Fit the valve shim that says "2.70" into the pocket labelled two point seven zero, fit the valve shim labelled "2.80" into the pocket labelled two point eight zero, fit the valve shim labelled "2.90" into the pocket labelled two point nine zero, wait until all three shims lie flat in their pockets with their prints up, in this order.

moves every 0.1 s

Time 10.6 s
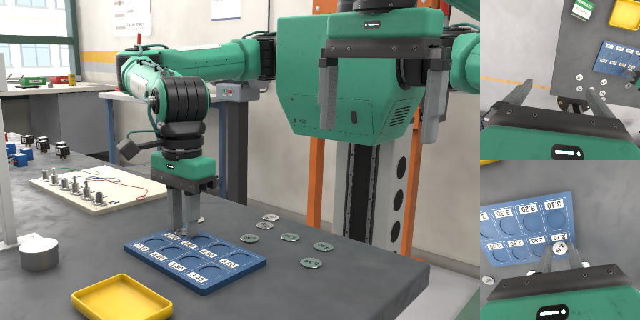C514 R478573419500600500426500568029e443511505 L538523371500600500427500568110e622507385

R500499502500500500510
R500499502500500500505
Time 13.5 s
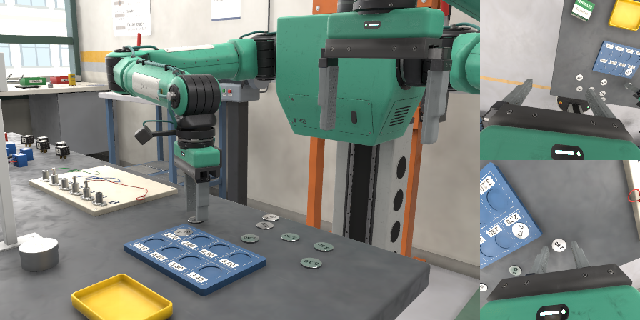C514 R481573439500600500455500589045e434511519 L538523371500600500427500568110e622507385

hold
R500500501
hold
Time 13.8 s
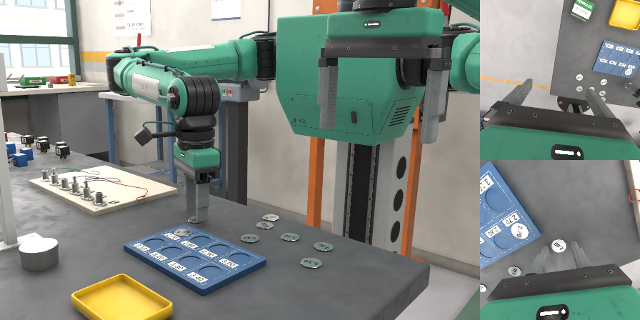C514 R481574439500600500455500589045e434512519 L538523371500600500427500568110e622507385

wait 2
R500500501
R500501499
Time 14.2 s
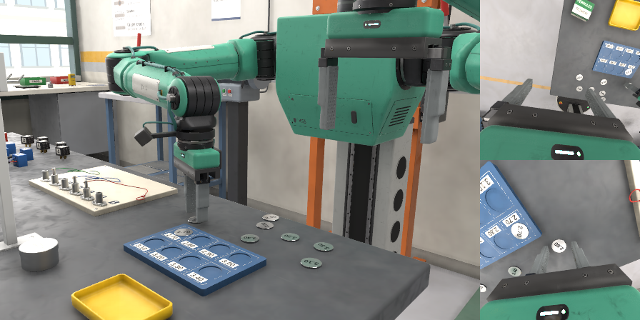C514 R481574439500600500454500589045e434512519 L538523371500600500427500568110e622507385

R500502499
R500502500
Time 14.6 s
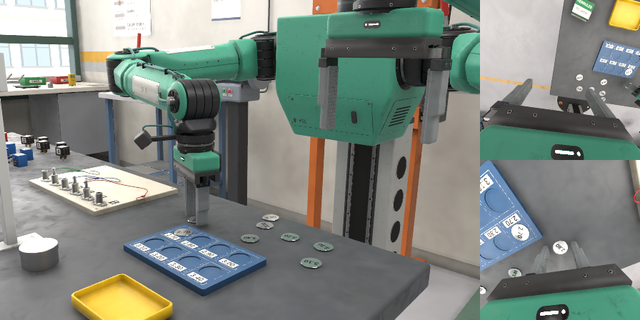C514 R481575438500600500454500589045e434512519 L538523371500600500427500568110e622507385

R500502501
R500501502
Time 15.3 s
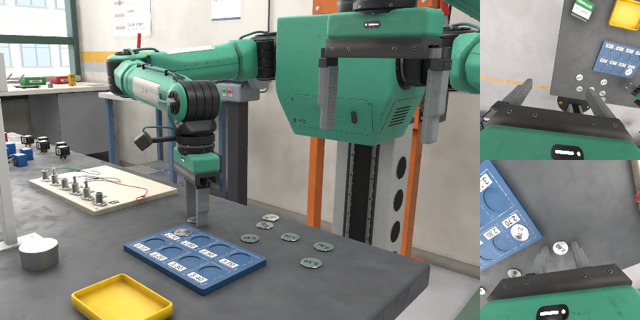C514 R481575438500600500454500589045e434513518 L538523371500600500427500568110e622507385

hold
R499499501500500500474
hold
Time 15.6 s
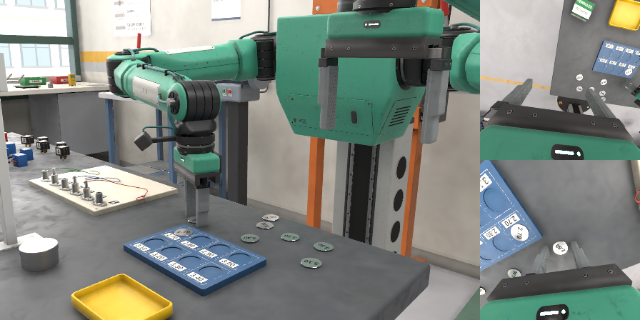C514 R481575438500600500454500589044e434513519 L538523371500600500427500568110e622507385

R500499502
hold
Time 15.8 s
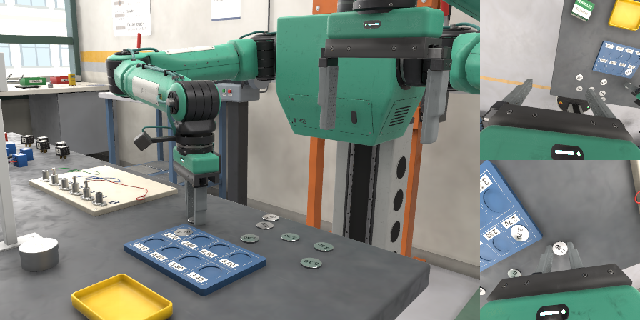C514 R481575438500600500454500589030e434513519 L538523371500600500427500568110e622507385

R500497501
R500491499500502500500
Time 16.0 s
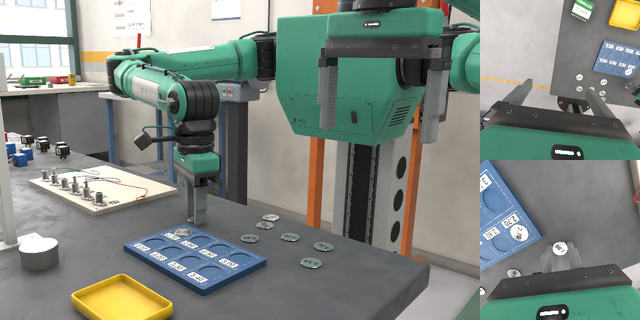C514 R481575438500600500454500589029e434513519 L538523371500600500427500568110e622507385

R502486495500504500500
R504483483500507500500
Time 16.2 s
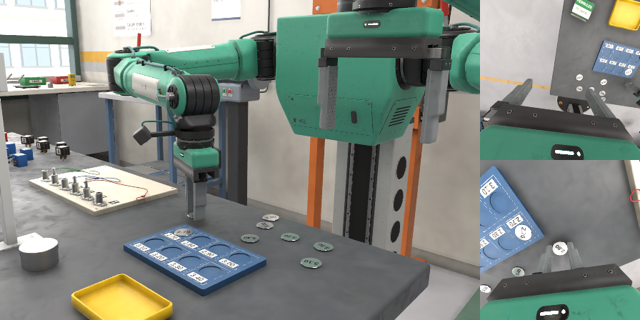C514 R481573438500600500456500590029e434511518 L538523371500600500427500568110e622507385

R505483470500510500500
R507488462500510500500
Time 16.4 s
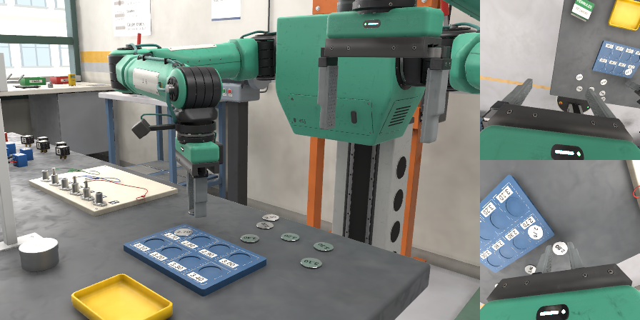C514 R482569433500600500462500593030e438510512 L538522371500600500427500568110e622507385

R507494460499510500500
R506498464499511500500
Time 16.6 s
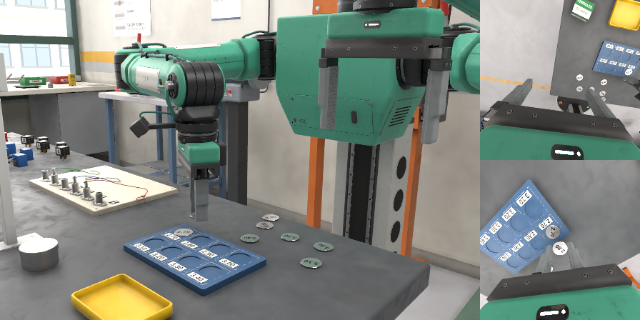C514 R484567421500600501471499596030e443510505 L538523371500600500427500568110e622507385

R505502470499510500500e522499475
R504506481499508501500e516500483
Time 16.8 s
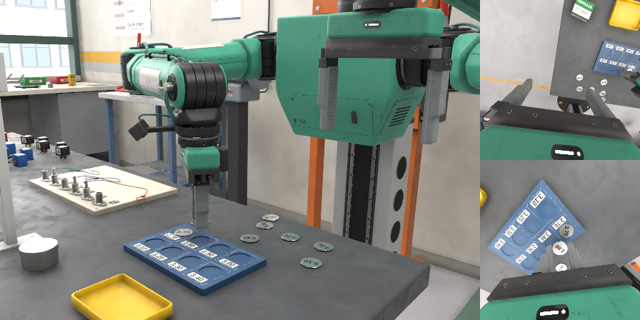C514 R485568414501600501479499598029e448509500 L538523371500600500427500568110e621507385

R502507490499505501500
R501506497
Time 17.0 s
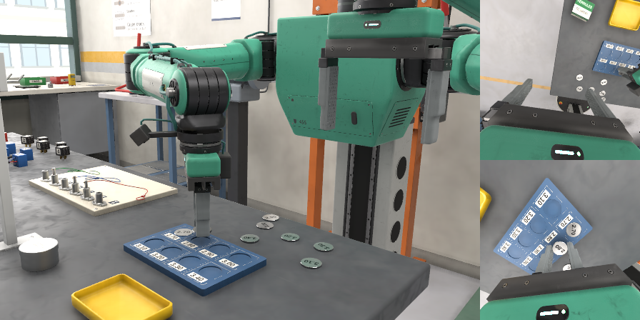C514 R486569412500600501483499599029e450510498 L538523371500600500427500568110e621507385

R499505500
R500503501
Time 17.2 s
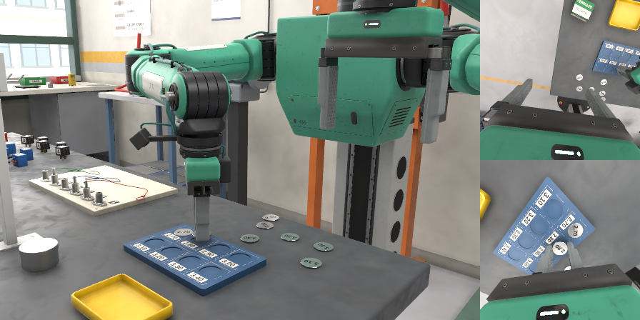C514 R486571411500600500484500599029e450511497 L538522371500600500427500568110e621507385

hold
hold
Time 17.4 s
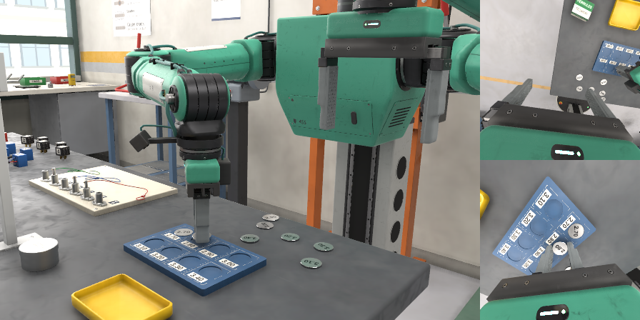C514 R486571411500600500484500599029e451511497 L538523371500600500427500568110e621507385

R500499502
hold
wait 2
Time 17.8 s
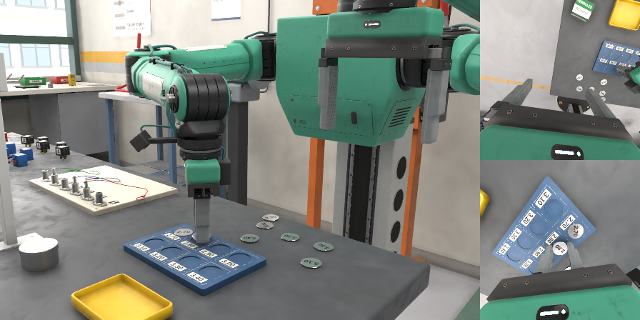C514 R486571411500600500484500599029e450511497 L538523371500600500427500568110e621507385

R499501501
R498502501
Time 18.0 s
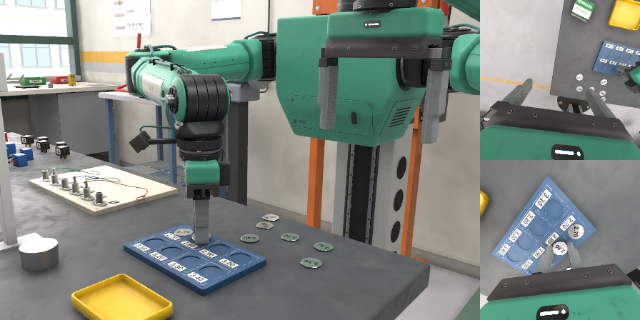C514 R486572411500600500484500599029e450511497 L538523371500600500427500568110e621507385

R499501501
R500501501
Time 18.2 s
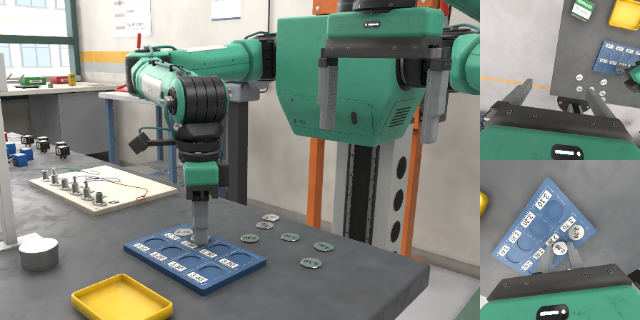C514 R485572411500600500484500599029e450511497 L538523371500600500427500568110e621507385

R500501501
R500501501
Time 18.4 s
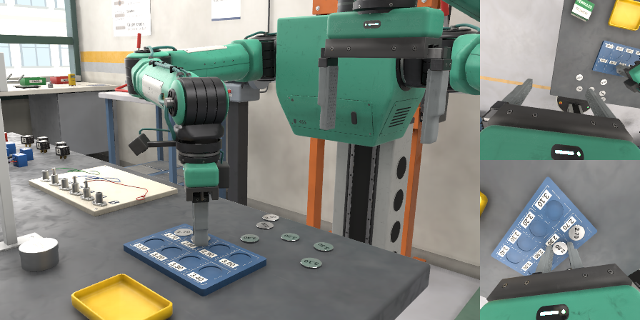C514 R485573411500600500484500599029e451512497 L538523371500600500427500568110e621507385

R500501502
R500502502
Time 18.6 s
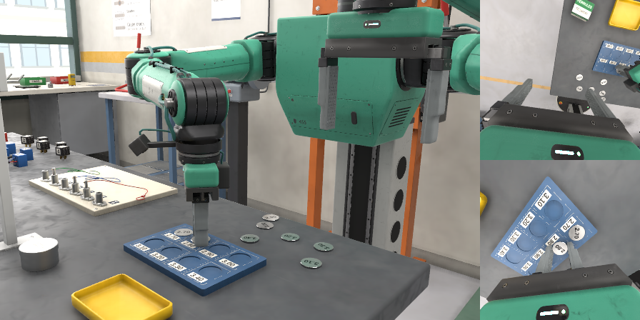C514 R485573411500600500484500599029e451512497 L538523371500600500427500568110e621507385

R500499501
hold
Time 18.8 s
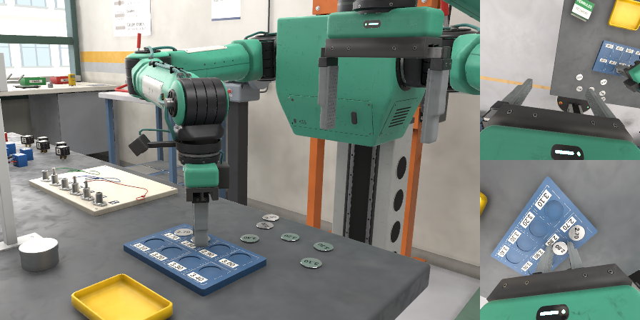C514 R485573411500600500484500599029e451512497 L538523371500600500427500568110e621507385

hold
R500499502
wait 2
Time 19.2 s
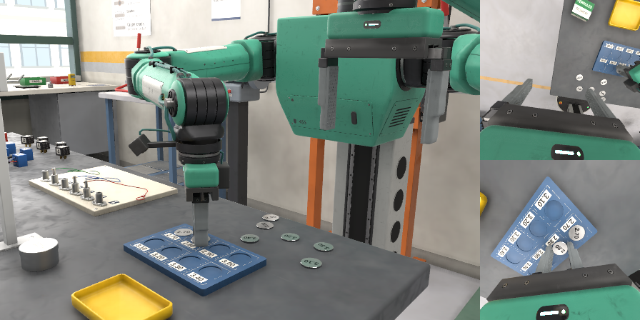C514 R485573411500600500484500599029e451512497 L538523371500600500427500568110e621507385

R500499501500500500510
R500499501500501500505
